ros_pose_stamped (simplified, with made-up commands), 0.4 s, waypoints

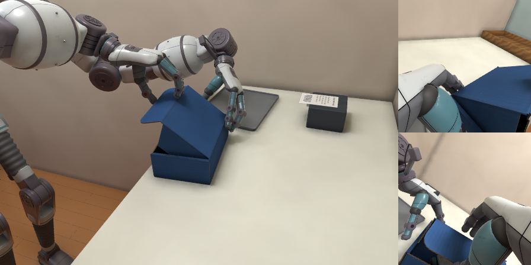R 649 274 980, 36 11 -93, 89 27 38, 64, tips 22 15 153, 30 100 155, 6 100 155. L 729 394 873, -20 -64 -74, -97 22 8, 119, tips 21 13 152, 30 -130 153, 6 -130 155. Base. Camera 1195 -364 1370, -48 70 -53, 84 54 -5
right_pose: {position: {x: 0.6489, y: 0.2737, z: 0.9797}, orientation: {x: 0.585, y: 0.788, z: 0.156, w: 0.112}}
right_gripper: {position: 0.0644}
right_thumb: {thumb_x: 0.0216, thumb_y: 0.0154, thumb_z: 0.1527}
right_index: {index_x: 0.0300, index_y: 0.1002, index_z: 0.1553}
right_middle: {middle_x: 0.0059, middle_y: 0.1002, middle_z: 0.1548}
left_pose: {position: {x: 0.7289, y: 0.3941, z: 0.8733}, orientation: {x: 0.595, y: -0.718, z: 0.195, w: 0.303}}
left_gripper: {position: 0.1190}
left_thumb: {thumb_x: 0.0209, thumb_y: 0.0131, thumb_z: 0.1520}
left_index: {index_x: 0.0298, index_y: -0.1299, index_z: 0.1535}
left_middle: {middle_x: 0.0056, middle_y: -0.1303, middle_z: 0.1549}
base: {forward: 0.0000, left: 0.0000, turn_left: 0.000}

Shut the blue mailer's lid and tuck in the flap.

right_pose: {position: {x: 0.6530, y: 0.2753, z: 0.9645}, orientation: {x: 0.570, y: 0.768, z: 0.236, w: 0.171}}
right_gripper: {position: 0.0636}
right_thumb: {thumb_x: 0.0216, thumb_y: 0.0164, thumb_z: 0.1538}
right_index: {index_x: 0.0301, index_y: 0.1000, index_z: 0.1552}
right_middle: {middle_x: 0.0060, middle_y: 0.1007, middle_z: 0.1547}
left_pose: {position: {x: 0.7291, y: 0.3939, z: 0.8727}, orientation: {x: 0.595, y: -0.718, z: 0.195, w: 0.304}}
left_gripper: {position: 0.1185}
left_thumb: {thumb_x: 0.0211, thumb_y: 0.0132, thumb_z: 0.1524}
left_index: {index_x: 0.0298, index_y: -0.1304, index_z: 0.1539}
left_middle: {middle_x: 0.0057, middle_y: -0.1306, middle_z: 0.1548}
base: {forward: 0.0000, left: 0.0001, turn_left: 0.000}
